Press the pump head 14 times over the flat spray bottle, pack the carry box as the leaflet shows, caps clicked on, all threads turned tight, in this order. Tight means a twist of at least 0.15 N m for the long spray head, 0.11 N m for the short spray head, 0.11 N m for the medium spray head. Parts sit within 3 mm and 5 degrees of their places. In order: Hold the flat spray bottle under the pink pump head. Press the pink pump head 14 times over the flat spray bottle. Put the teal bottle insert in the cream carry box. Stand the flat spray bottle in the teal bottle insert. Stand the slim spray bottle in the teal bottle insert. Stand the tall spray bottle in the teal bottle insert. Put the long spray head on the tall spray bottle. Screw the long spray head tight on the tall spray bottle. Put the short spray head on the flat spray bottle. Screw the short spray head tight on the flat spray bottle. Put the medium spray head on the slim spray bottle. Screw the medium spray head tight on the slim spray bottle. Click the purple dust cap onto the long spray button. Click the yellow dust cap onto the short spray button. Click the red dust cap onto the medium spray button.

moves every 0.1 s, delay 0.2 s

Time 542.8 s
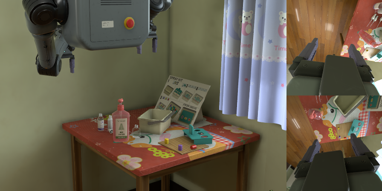C514 R505574807500600500581500558094e554480758 L395596764500600500581500558094e398569679

hold
L500499501
L500497504502503502500
L500493510506507505500
L501488517509511509500
L504481523512516512500
L509475529516520514500
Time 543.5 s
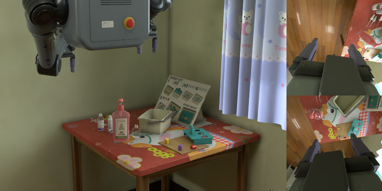C514 R505574807500600500581500558094e554480758 L395594767495600506585501552094e397568679

L515469533519525516500
L523462536521529518500
L531456536524531520500
L536453533526533521500e479494501
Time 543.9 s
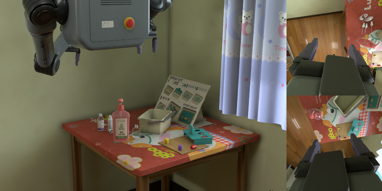C514 R505574807500600500581500558094e554480758 L400581780479591535597513523094e395567680

L536455526526533520500e468489501
L533462518524533518500e456483500
L527475507519531514500e450476499
L520491496512530511500e447471496
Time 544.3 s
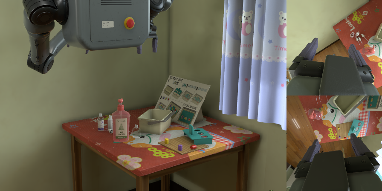C514 R505574807500600500581500558094e554480758 L415562793482563575590542486094e381562681

L515506485505529509500e448467493
L510518476498528507500e451464491
L502528467492526506500e455462489
L491535459487523505500e459461486
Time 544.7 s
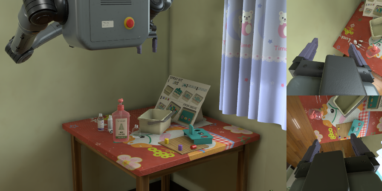C514 R505574807500600500581500558094e554480758 L423559791505550587571559462094e364551679

L481538452483519503500e462461482
L473537447479515502500e467461481
L466535444477511502500e471463480
L463529443477507502500e476467480
